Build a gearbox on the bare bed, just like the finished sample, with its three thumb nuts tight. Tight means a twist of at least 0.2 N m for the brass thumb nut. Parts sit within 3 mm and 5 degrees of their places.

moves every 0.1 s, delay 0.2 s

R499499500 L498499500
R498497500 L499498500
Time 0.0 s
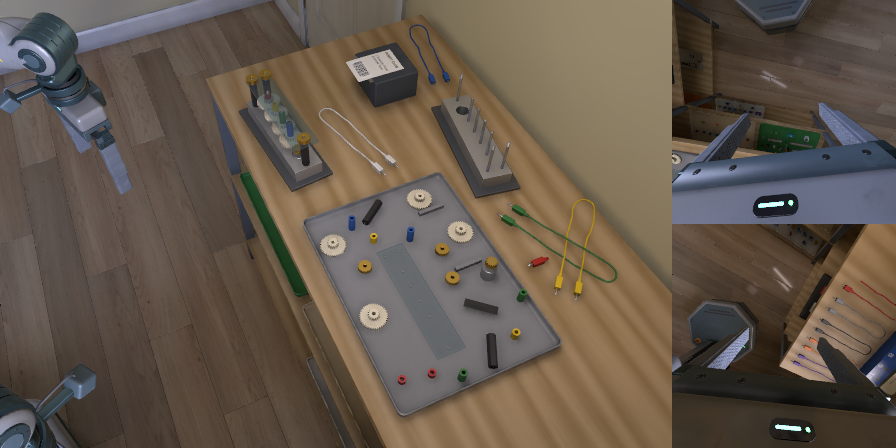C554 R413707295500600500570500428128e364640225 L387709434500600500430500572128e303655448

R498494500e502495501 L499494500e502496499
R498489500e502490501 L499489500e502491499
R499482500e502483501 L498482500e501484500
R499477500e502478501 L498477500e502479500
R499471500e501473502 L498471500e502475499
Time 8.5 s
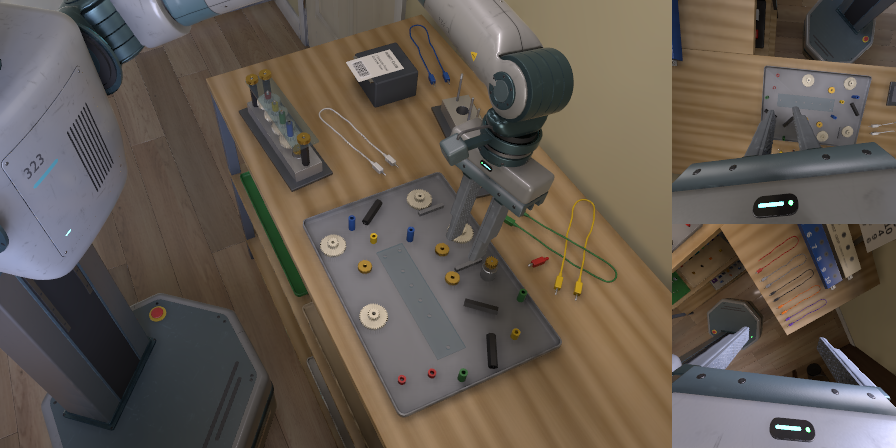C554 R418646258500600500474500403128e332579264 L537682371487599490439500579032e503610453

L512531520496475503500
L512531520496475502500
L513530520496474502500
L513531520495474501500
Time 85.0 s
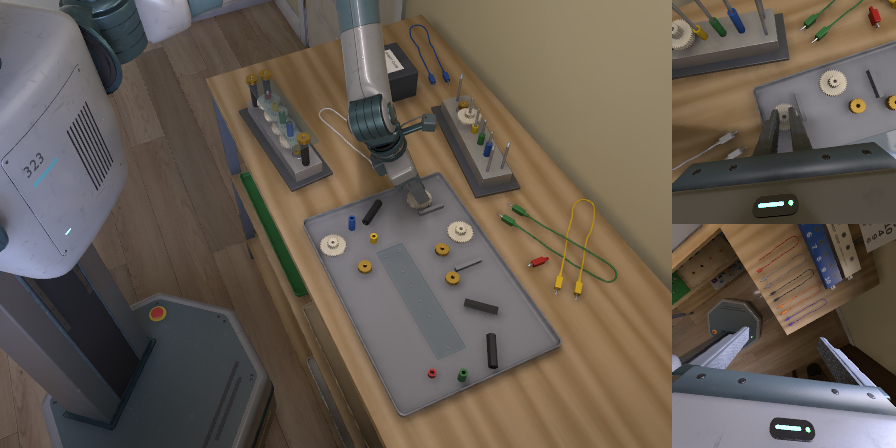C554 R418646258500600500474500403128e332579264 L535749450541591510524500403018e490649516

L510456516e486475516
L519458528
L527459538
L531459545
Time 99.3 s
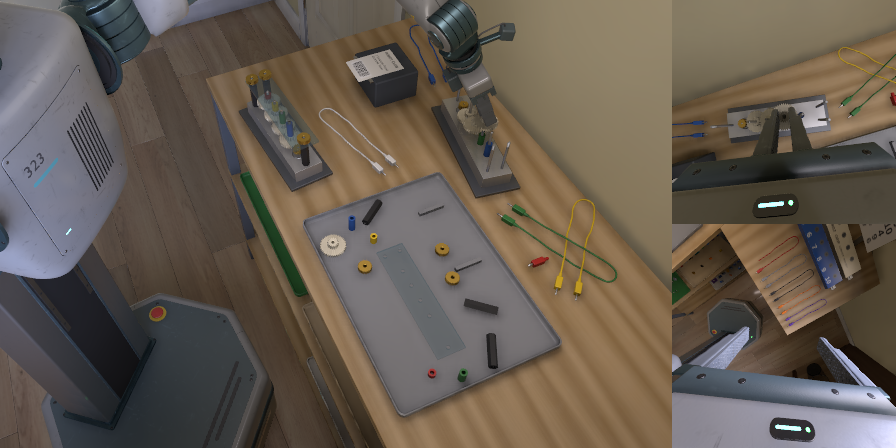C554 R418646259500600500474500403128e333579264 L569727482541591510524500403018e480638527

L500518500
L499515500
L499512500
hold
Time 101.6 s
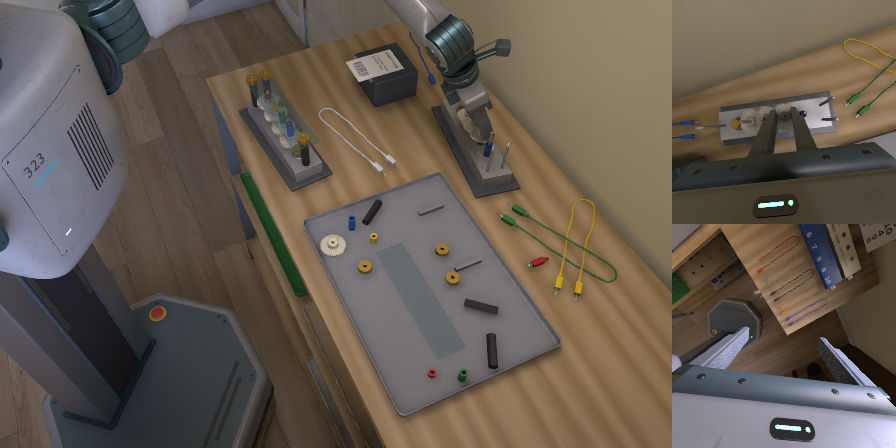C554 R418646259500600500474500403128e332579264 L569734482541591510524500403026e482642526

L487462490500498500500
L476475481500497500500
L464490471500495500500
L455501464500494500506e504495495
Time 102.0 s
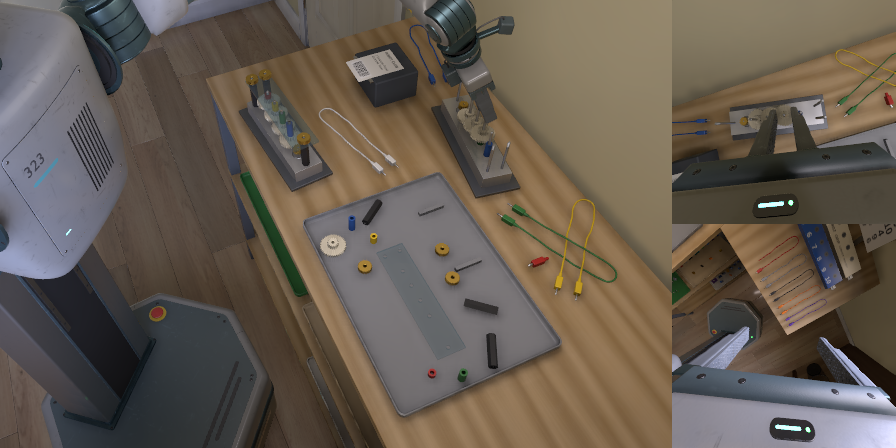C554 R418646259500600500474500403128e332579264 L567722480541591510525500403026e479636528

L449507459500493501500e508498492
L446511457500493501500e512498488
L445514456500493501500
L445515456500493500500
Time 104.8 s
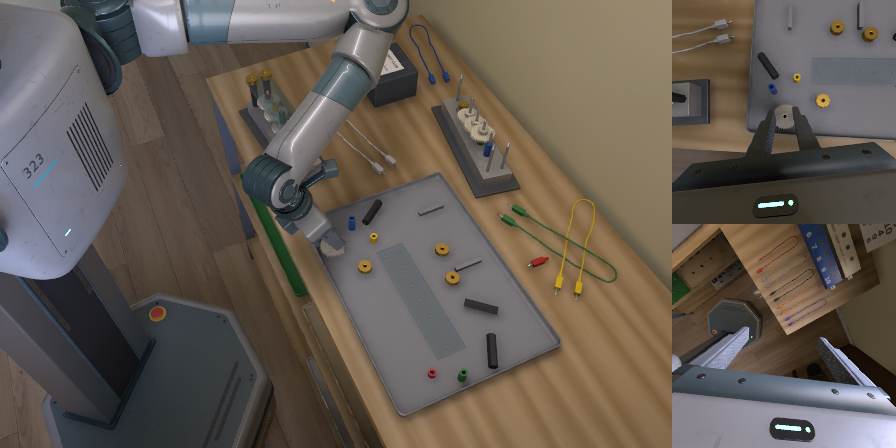C554 R418646258500600500474500403128e332579264 L490748421534591524556501417032e507657474

hold
L499501501
L499500501500500499468
hold
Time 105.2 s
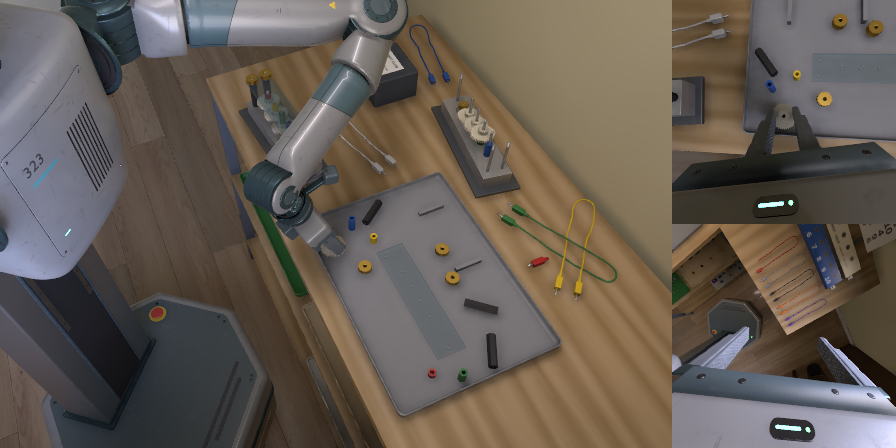C554 R418646258500600500474500403128e332579264 L489751421535591524556500417032e507660473

hold
hold
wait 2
L500489501e502488501
L500478501
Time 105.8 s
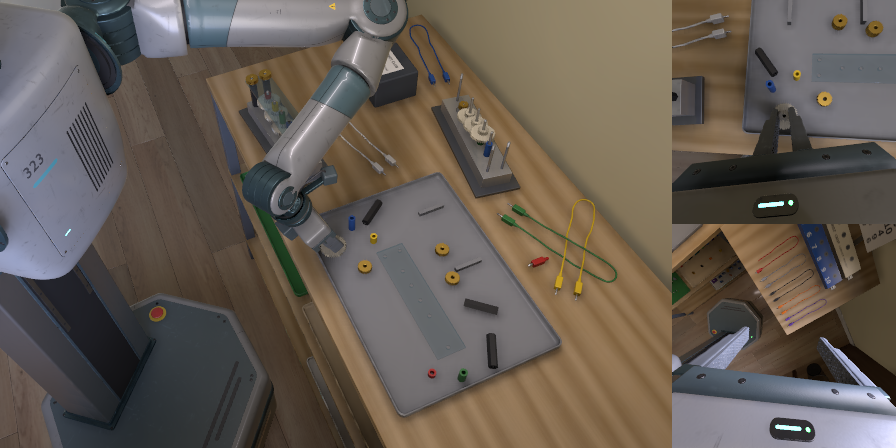C554 R418646258500600500474500403128e332579264 L489751421535590524556500417018e507660473

L502465502
L505461506500501500500
L516464513500502500500
L528472522500504500500e489469539
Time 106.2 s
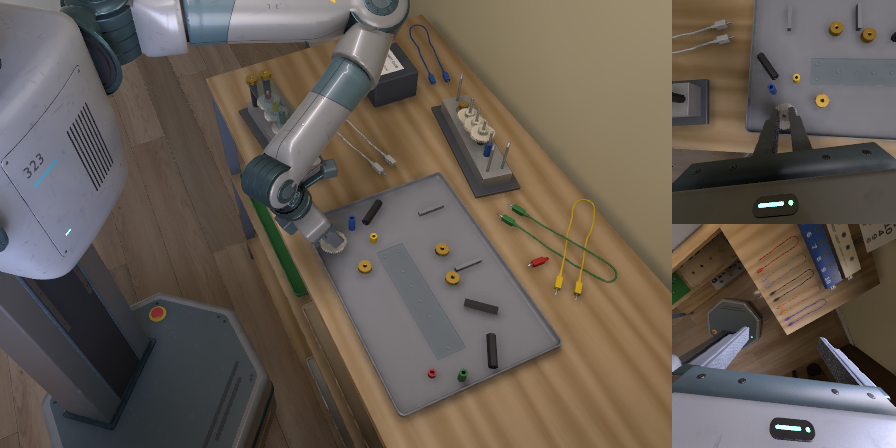C554 R418646258500600500474500403128e332579264 L490745421535591524556500417018e507656473

L540478530500505500500e483470550
Re502500499 L548481535500506500500e478472558
L552482538500506500500e474476561
L554481539500507500500e472477557
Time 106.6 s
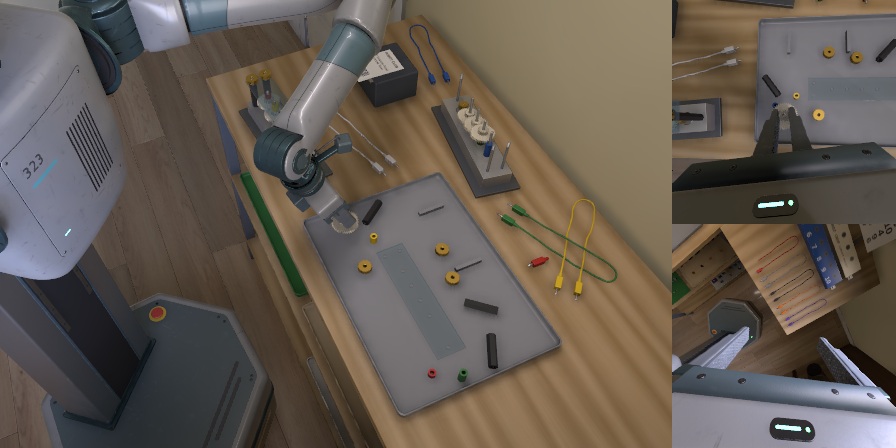C554 R418646258500600500474500403128e332579264 L498735426536591523553500415018e505646484

L555483540500507499500e471481553
L555482540500507499500
L555482540500507499500
L555482540500507499500
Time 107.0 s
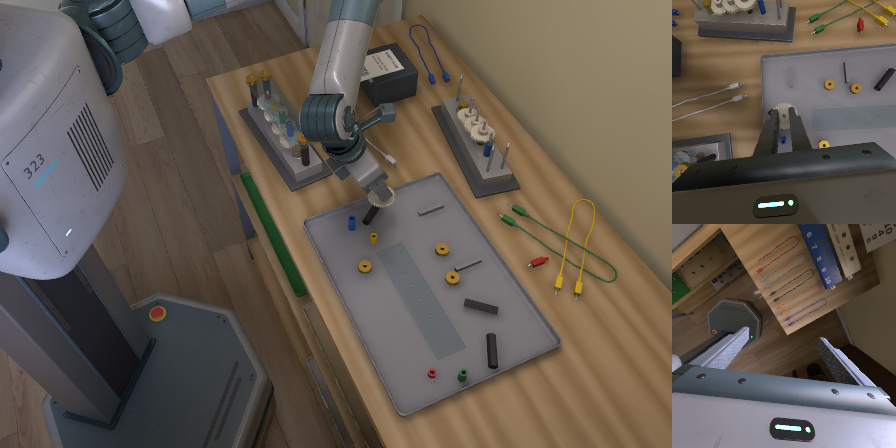C554 R418646258500600500474500403128e332580264 L515730438537591520547501412018e497638503

L555481540500507499500
L555481540500507499500e479494526
L555481540500507499500e483493519
L555483540500507499500e486493515
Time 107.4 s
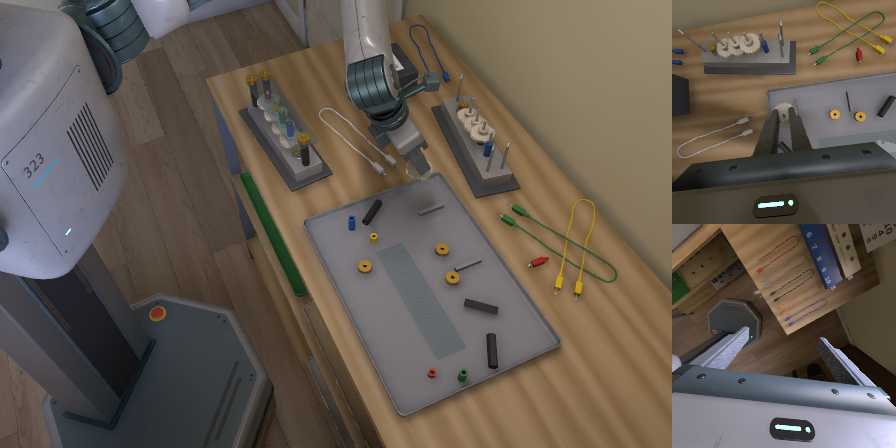C554 R418646258500600500474500403128e332580264 L534724450538591517540501408018e489635516

L555485540500508499500
L555489540500507499500
L551494537500507499500
L545500533500506499500
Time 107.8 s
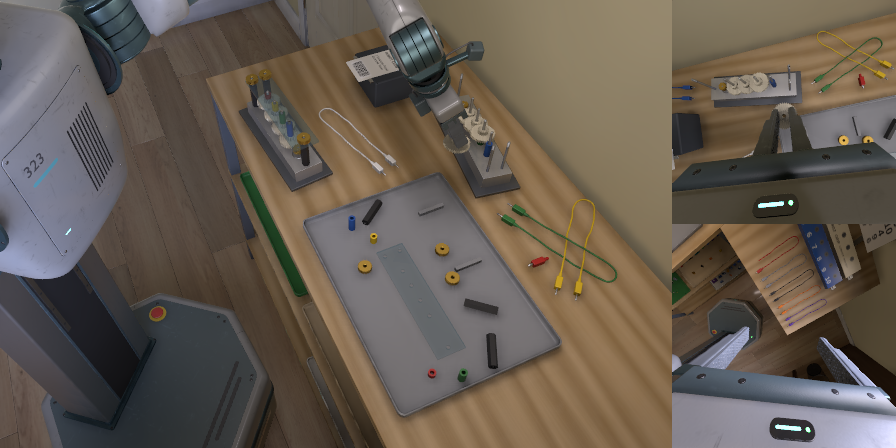C554 R418646258500600500474500403128e332580264 L550720460539591514533500406018e484633522

L532510523
L518517514
L507516506500501499500
L502509502
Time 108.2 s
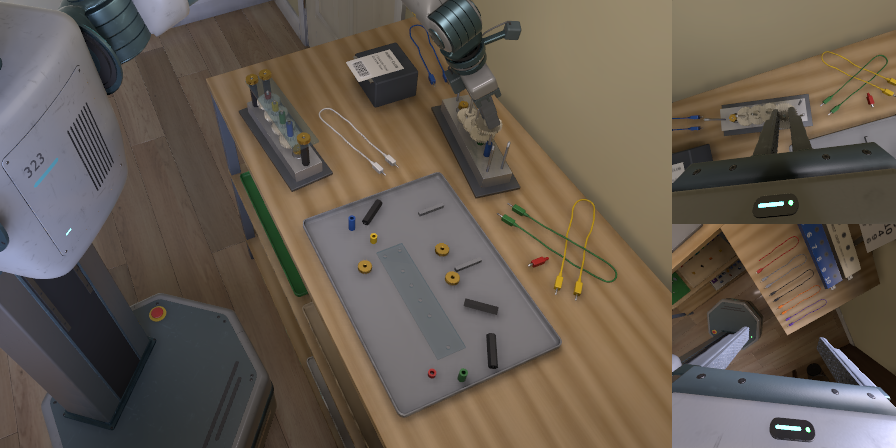C554 R418646259500600500474500403128e332580264 L569719472540591511525500403018e484635523

hold
hold
hold
L499502500
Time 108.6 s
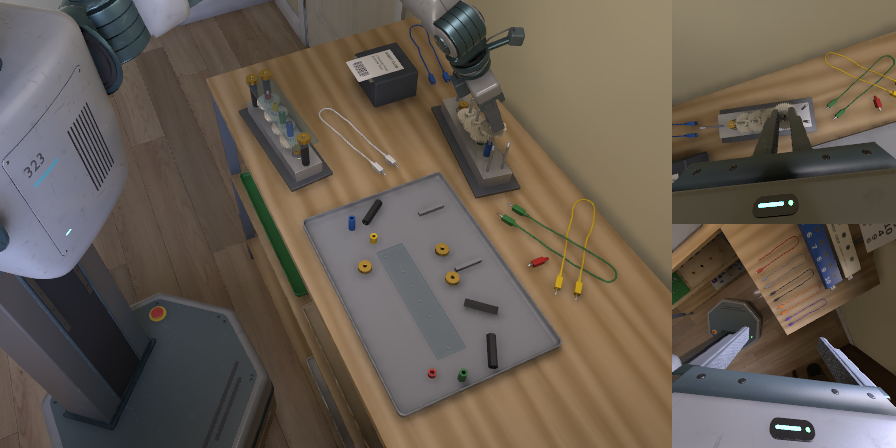C554 R418646259500600500474500403128e332580264 L571723473541591510524500403018e484637523

L499505500
L499506500
L499506500e503501497
L499506500e503498496
L499505500e503501497
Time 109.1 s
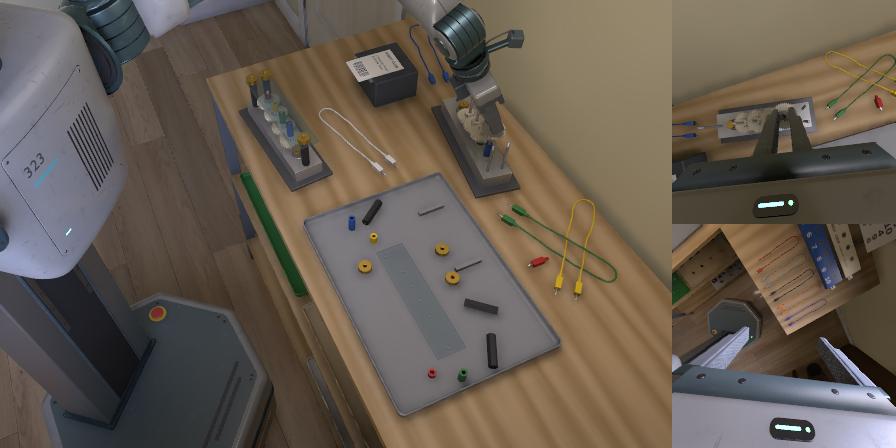C554 R418646258500600500474500403128e332580264 L571725473541591510525500403018e484638523

L499504500e502502498
Le501501499
hold
hold
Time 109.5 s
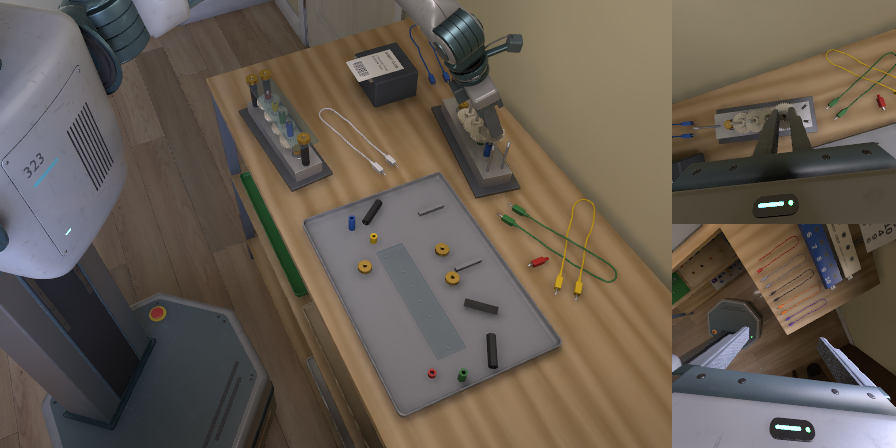C554 R418646258500600500474500403128e332579264 L571726473541591510525500403018e485638522

hold
hold
L499505500
L499511500
L499515500
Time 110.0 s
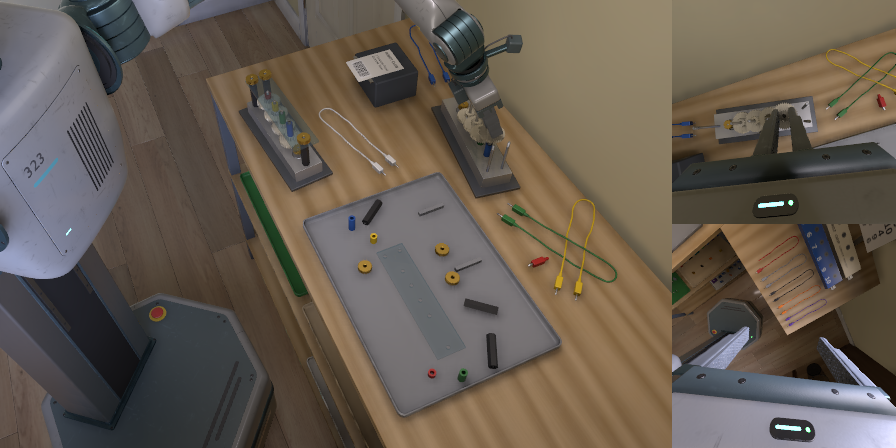C554 R418646258500600500474500403128e332580264 L571727473541591510525500403018e485638522

L499514500
L499511500
L499509501
L499506501
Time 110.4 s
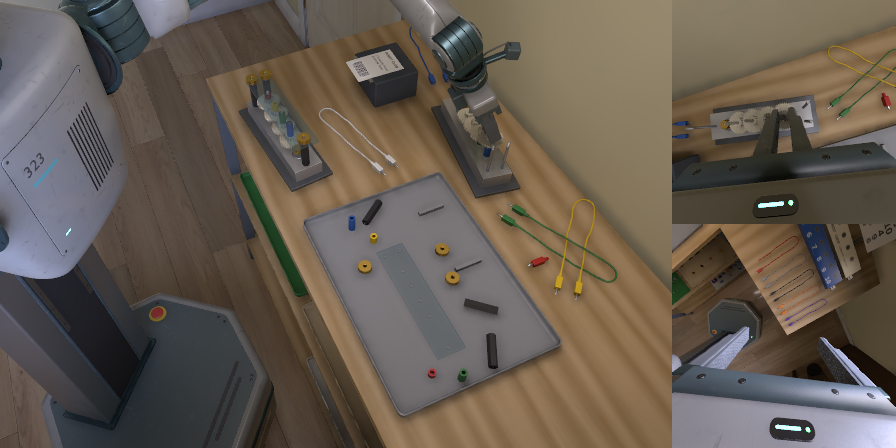C554 R418646258500600500474500403128e332580264 L571731473541591510525500403018e486639521

hold
hold
L499500500
hold
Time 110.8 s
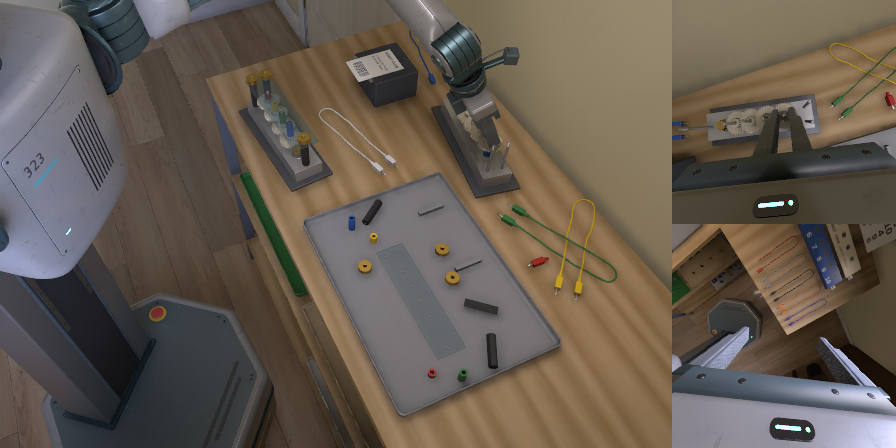C554 R418646258500600500474500403128e332580264 L571733473541591510525500403018e486641521

L499500500500500500510
L499500500500500500508
hold
hold
hold
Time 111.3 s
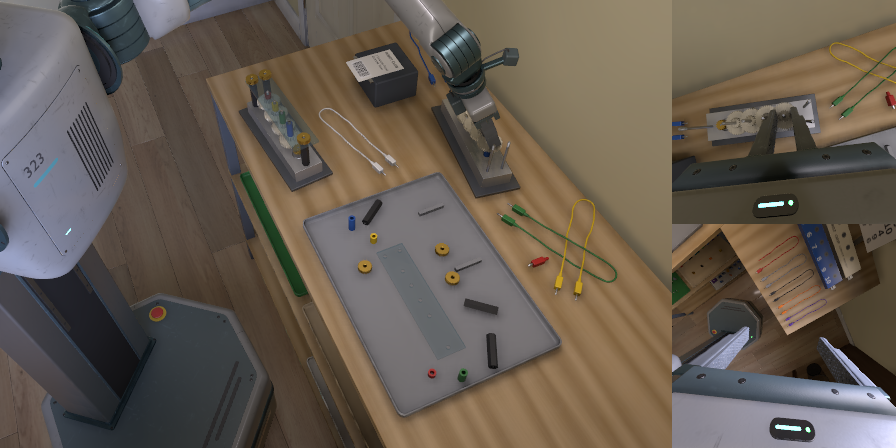C554 R418646258500600500474500403128e332580264 L571734473541591510525500403026e486641521

hold
L499488500
L499476500
L497463499
L493459497500499500500e494480504
L481467489500496500500e496483502
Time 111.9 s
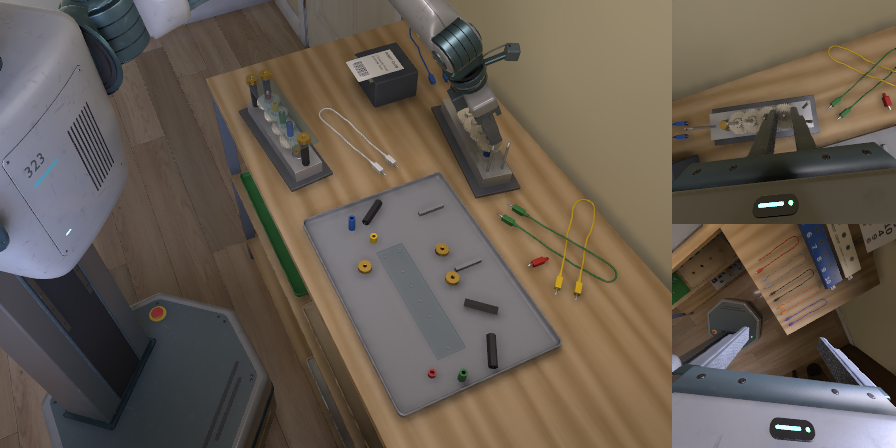C554 R418646259500600500474500403128e332580264 L571730473541591510525500403026e485640522

L467482480500493500507
L453498472500490501500
L445507467500488500500
L441513465500488500500
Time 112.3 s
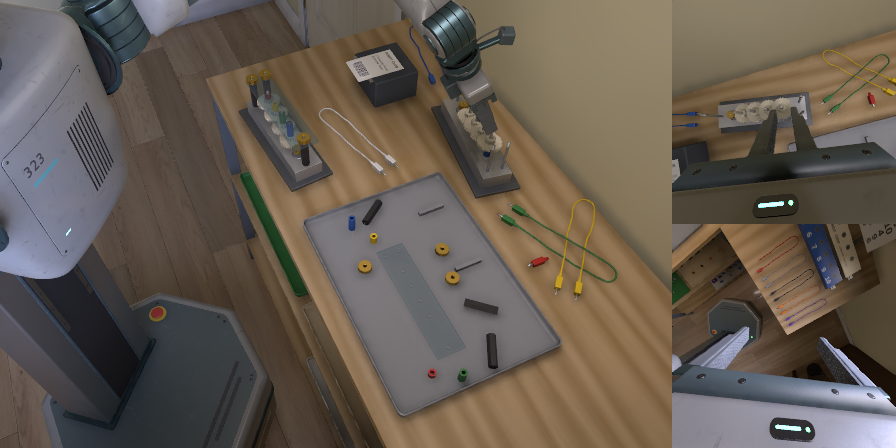C554 R418646258500600500474500403128e332580264 L564720469541590512529500404033e484635523

L440516464500487500500e514502484
L440518463500487501500
L440519463500487501500
L439520463500487501500
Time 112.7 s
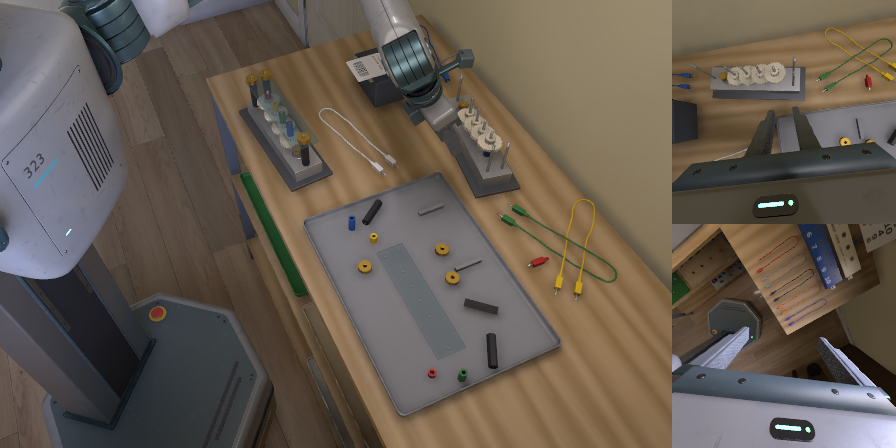C554 R418646259500600500474500403128e333580264 L545724459539590518542499409033e485635521

L439519464500487501493
L439519464500487501500e528513460
L440519464500488500500e529515455
L441519464500488500500e528518452
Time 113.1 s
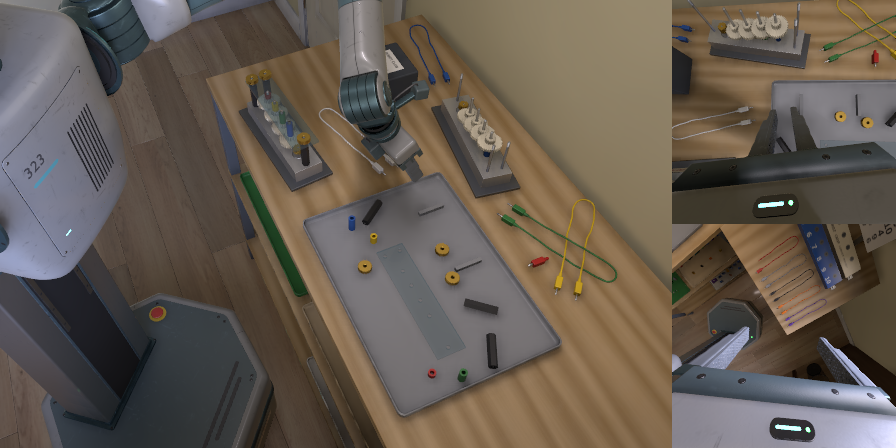C554 R418646258500600500474500403128e333580264 L525731447536590523555500416026e492638512

Re502501500 L443518466500488501500e526522451
L452515472500490501500e522520457
L463511479500492501500
L477508488
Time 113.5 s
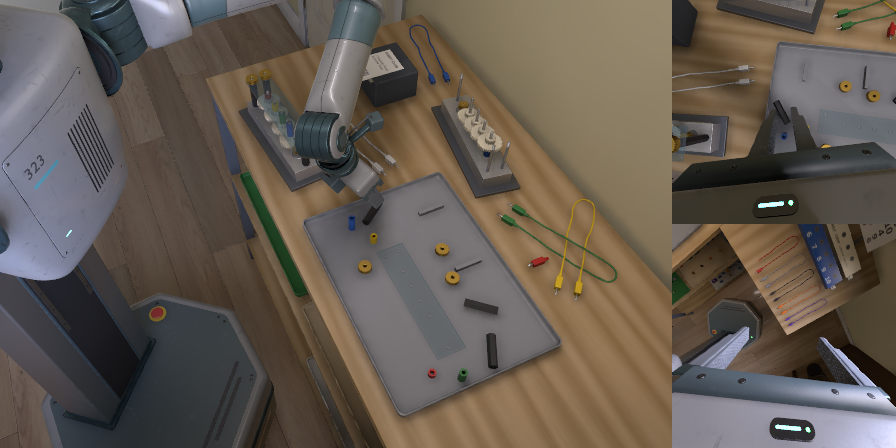C554 R418646258500600500474500403128e333580264 L506737437532590528566500424026e501644497

hold
hold
hold
hold
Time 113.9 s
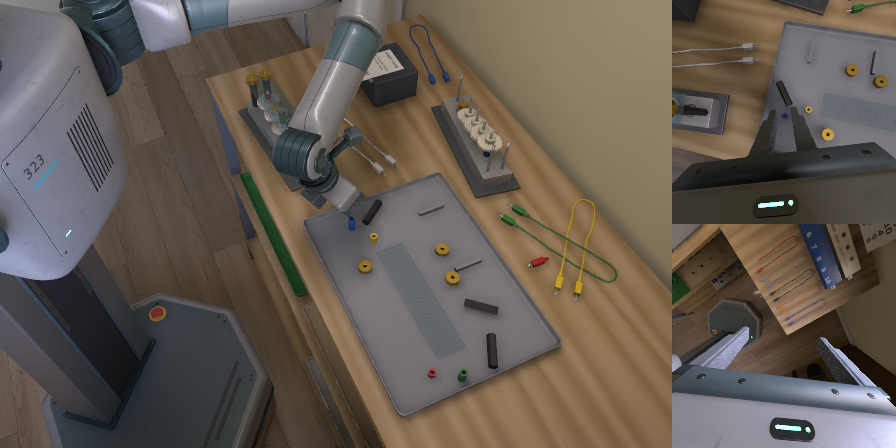C554 R418646258500600500474500403128e332580264 L499739432530590530569500428026e504648487

L499507501
L500514501
L499520501
L499520501499500500500
L499517501
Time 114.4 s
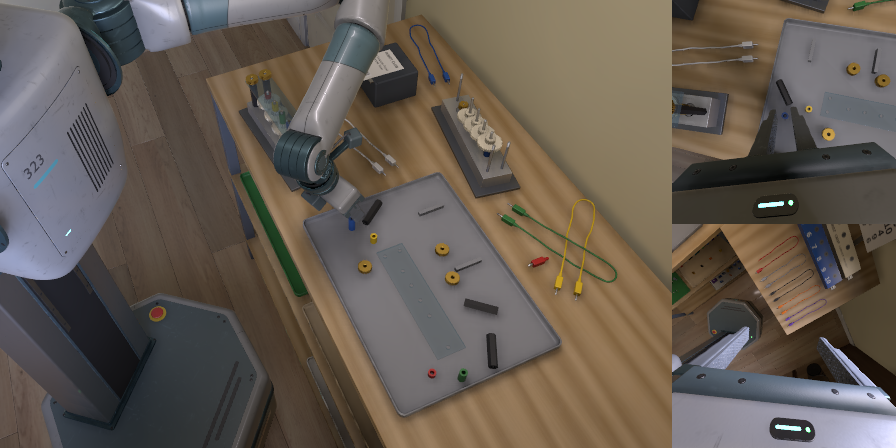C554 R418646258500600500474500403128e332580264 L499740432530591530570500428026e504650487

L500514501
hold
hold
L499501500
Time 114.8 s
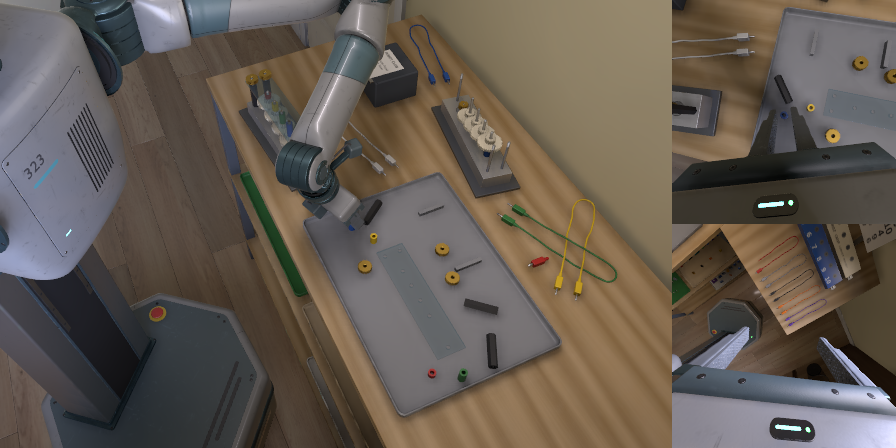C554 R418646258500600500474500403128e332580264 L499747433530591529570500428026e504654487

L499500500500500499474
hold
hold
L499499501500500500500
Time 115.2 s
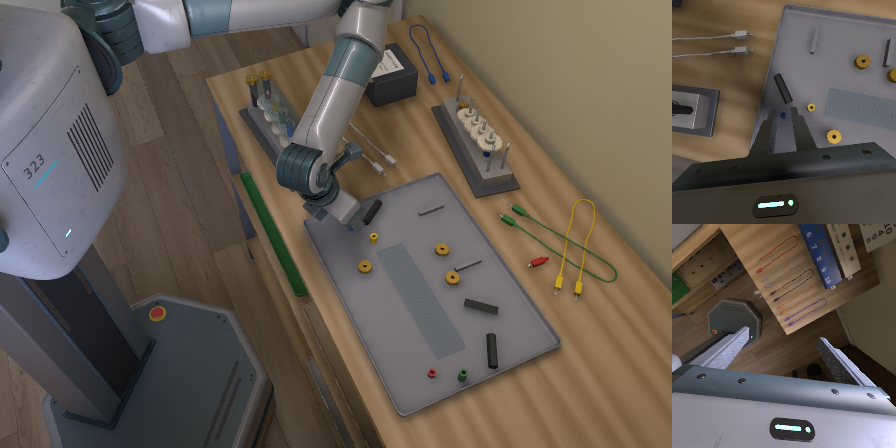C554 R418646258500600500474500403128e332580264 L499749432530591529570500428015e504655487

hold
hold
L499488501e501488500
L500477502
L504467505500501500500
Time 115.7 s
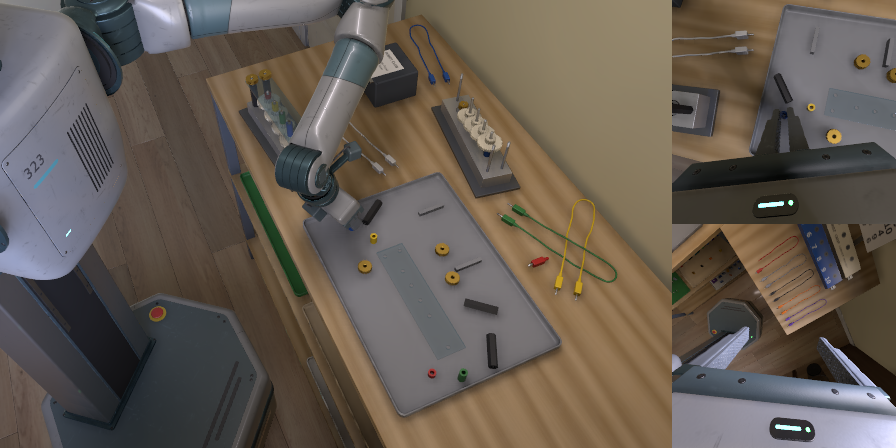C554 R418646258500600500474500403128e332580264 L499748432530591529570500428013e504655487

L509464512500502500500
L520467524500505500500
L530473536500507500500e477472548
L539478545500509500500
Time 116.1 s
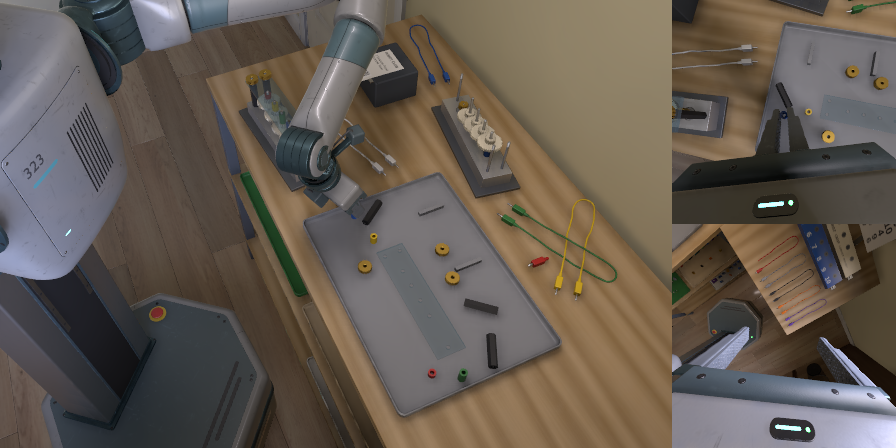C554 R418646258500600500474500403128e332580264 L500739434531591529568500427013e504648489

L544479550500510500500
L546480552500511500500
L547479553500512499500
L547479553500512499500e458489549
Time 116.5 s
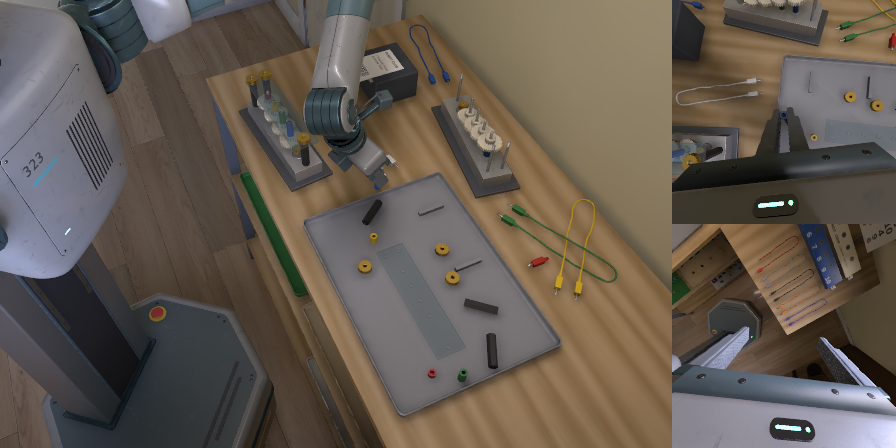C554 R418646258500600500474500403128e332579264 L514731448533591526561500421013e495640507

L547478553500512499500e459491544
L547478553500511499500e463493536
L546478553500511499500e466496531
L546479553500511499500
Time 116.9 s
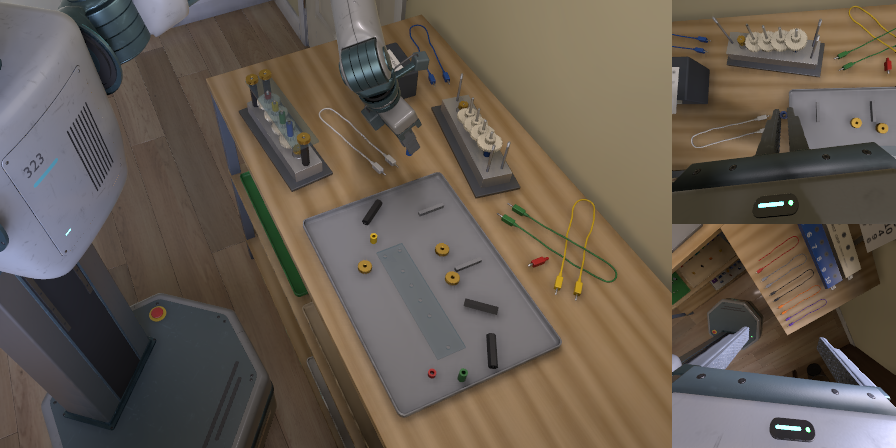C554 R418646258500600500474500403128e332580264 L530725464536591521550500413013e482637525

L546479553500512499500
L547482553500512499500
L547485553500512499500
L544491550501511499500e491502507
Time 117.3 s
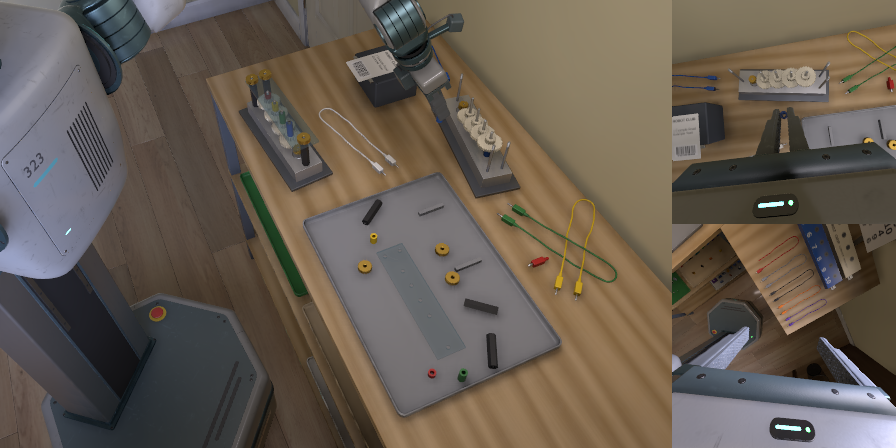C554 R418646259500600500474500403128e333579264 L546718480538591516539500408013e472636535

L539498545501510499500e496502503
L528509532501507499500e500501500
L517517519500504499500
L507516509
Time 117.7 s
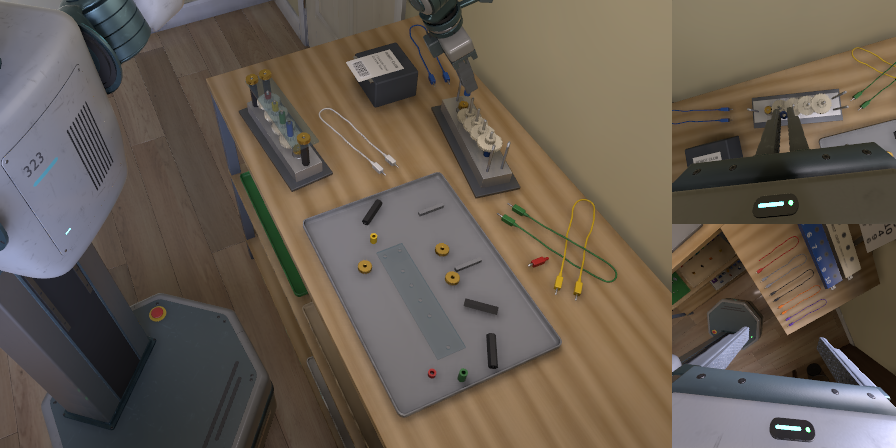C554 R418646259500600500474500403128e333579264 L561716495540591511527500404013e468636538

hold
hold
hold
hold
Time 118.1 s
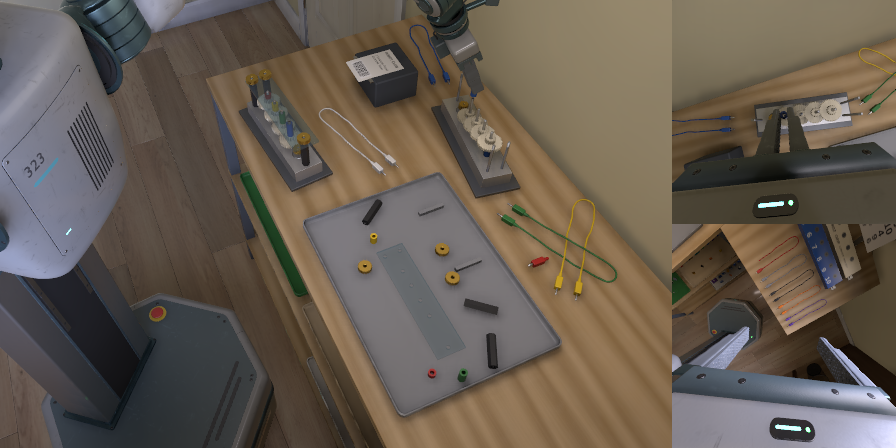C554 R418646259500600500474500403128e333580264 L564721499541591510525500403013e468638538

hold
hold
L499499499
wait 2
L499501499
L499504499500501500500
L499506500
L499506500
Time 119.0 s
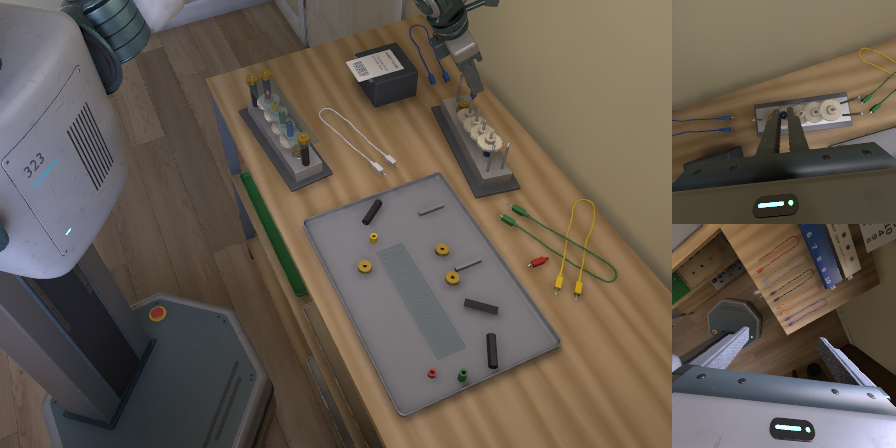C554 R418646259500600500474500403128e333579264 L564721498541591510525500403013e468638538

L499506500
L499505500
L499504500
hold
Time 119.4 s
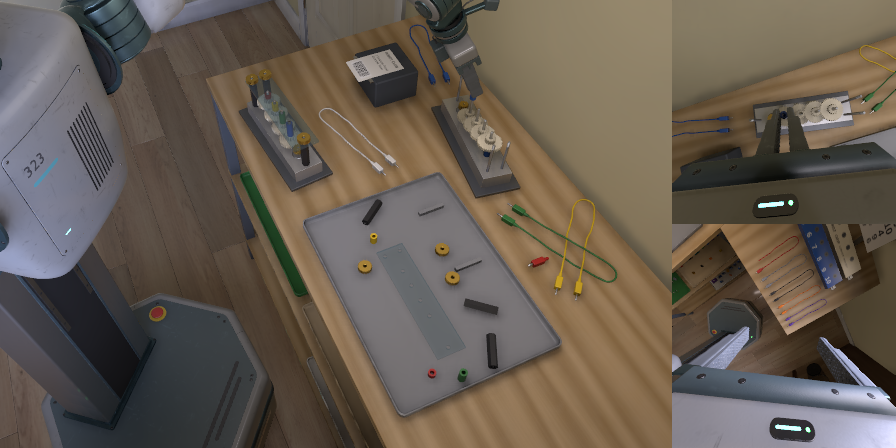C554 R418646259500600500474500403128e333579264 L564723498541591510524500403013e469638538

hold
hold
L499505500
L499512500
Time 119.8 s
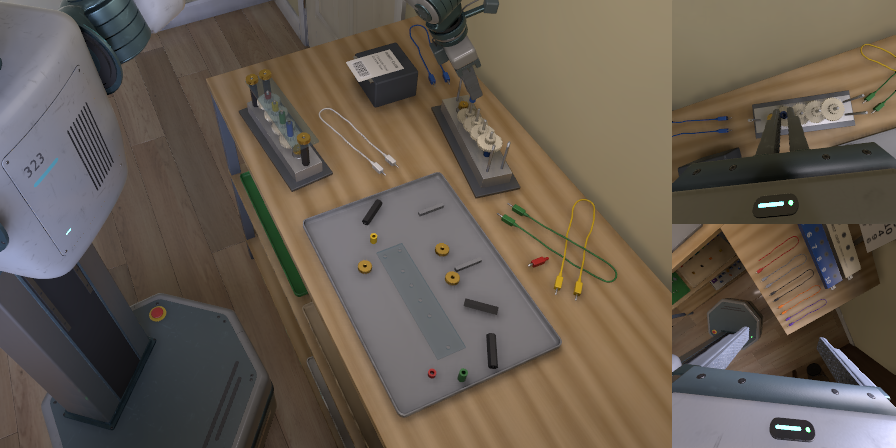C554 R418646259500600500474500403128e333580264 L564725498541591510524500403013e469639538

L499518500
L499520499
L499518499
L499513499
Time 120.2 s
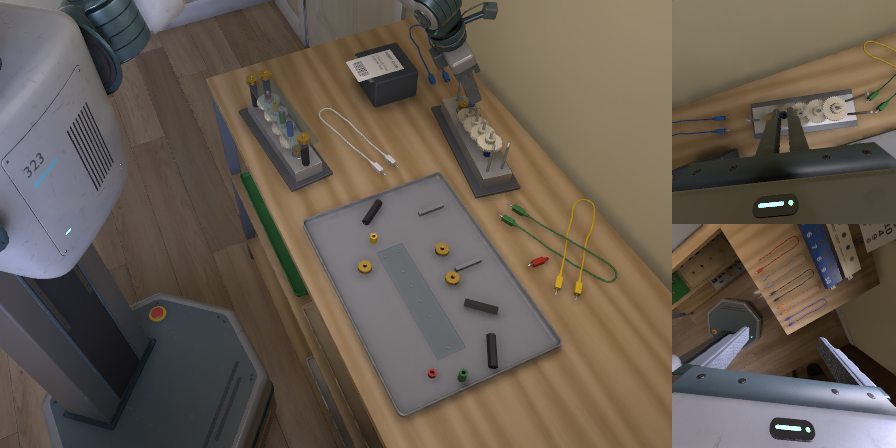C554 R418646259500600500474500403128e333580264 L564728498541591510524500403013e470640537

L499508499
hold
hold
hold
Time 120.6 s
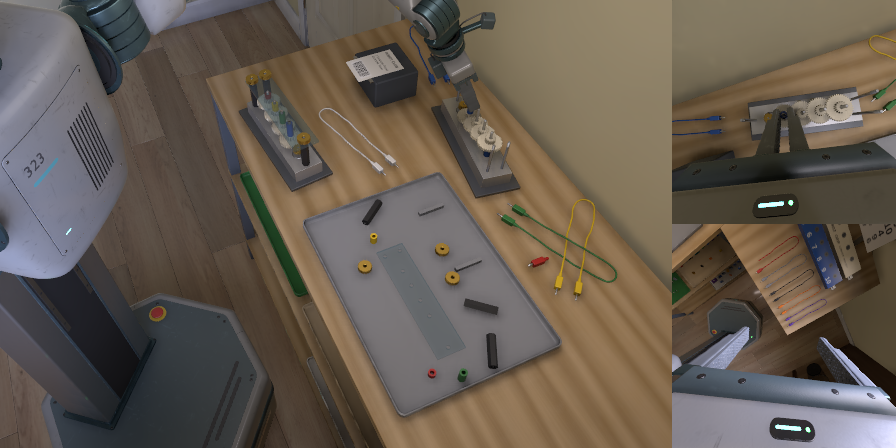C554 R418646259500600500474500403128e333580264 L564733498541591510524500403013e471642537

L499500500500500500510
L499500500500500500507
hold
hold
hold
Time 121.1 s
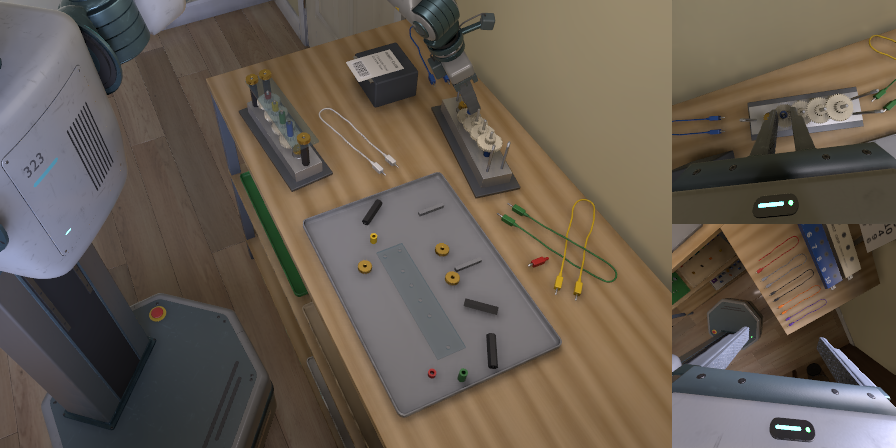C554 R418646259500600500474500403128e333580264 L564733498541591510524500403022e471642537

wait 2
L499488500
L499476499
L499463496
L498458490500502500500e497485501
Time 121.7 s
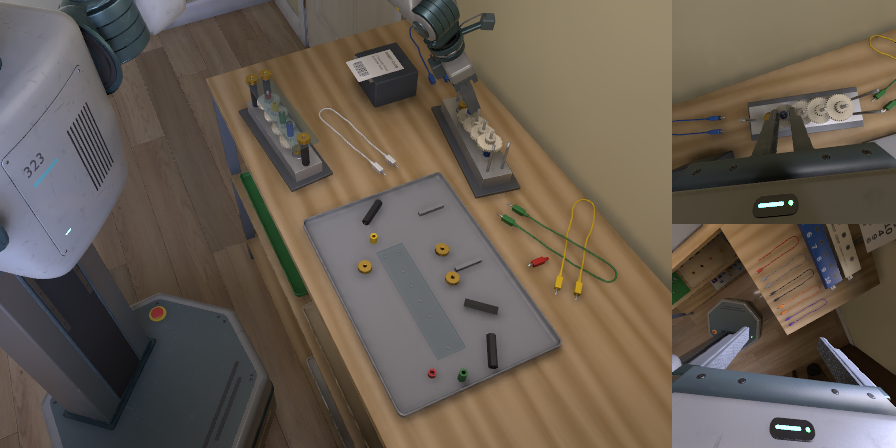C554 R418646259500600500474500403128e333580264 L564733498541591510524500403020e471642537

L497467476500504500500e504486496
L496479461500507500500e510488491
L494491445500509500500e519492484
L494498434500511500500e524492479
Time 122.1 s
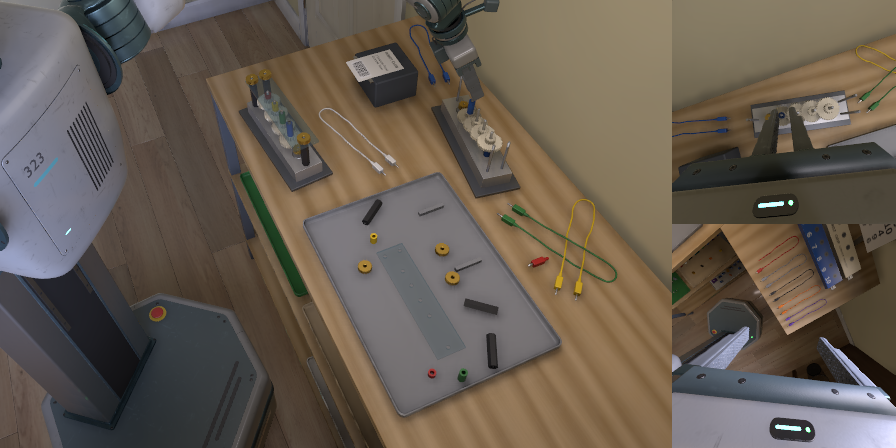C554 R418646259500600500474500403128e333579264 L564721495541591509522500403020e469638538

L493501428500512500500
L492504426500513500506
L492506425500513500500
L492509425500513500500e533498466
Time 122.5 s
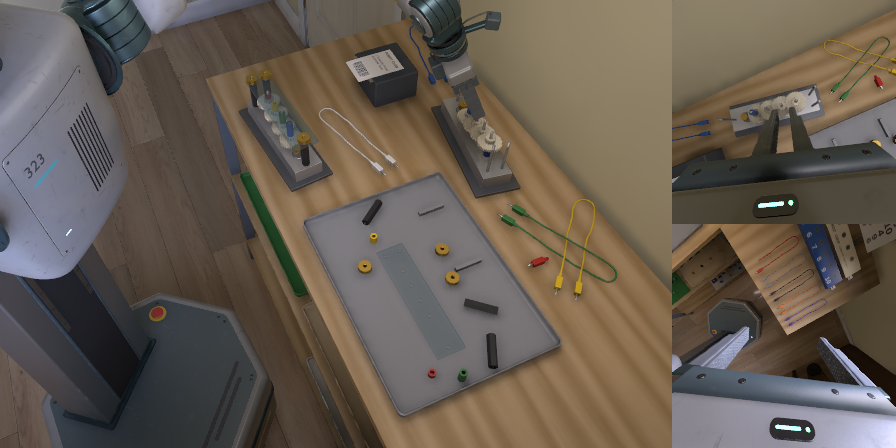C554 R418646259500600500474500403128e333580264 L561720476542591505512500401020e476635532

L492511426499513500500e534499462
L492512426499513500500e533498460
L492512427499513500500
L492512427500513500500
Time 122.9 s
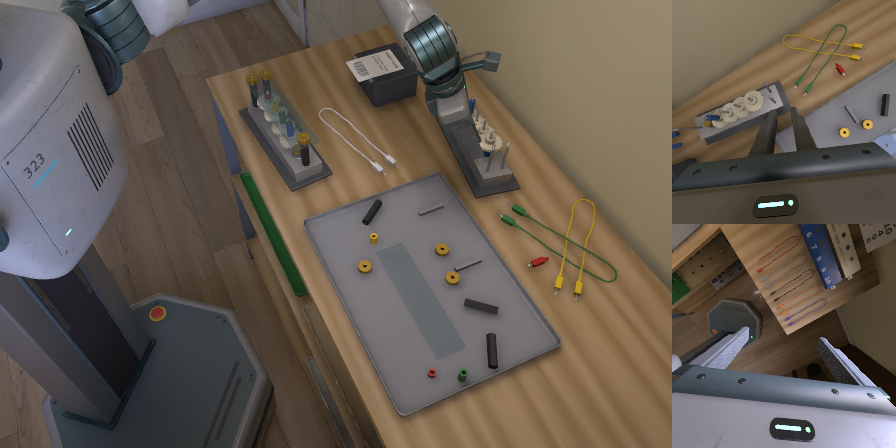C554 R418646258500600500474500403128e333579264 L558722452542591499497500400026e486634521

L492513426500512500500
L492513426500512500500e530507450
L492513426499513500500e528505447
L492513427499513500500
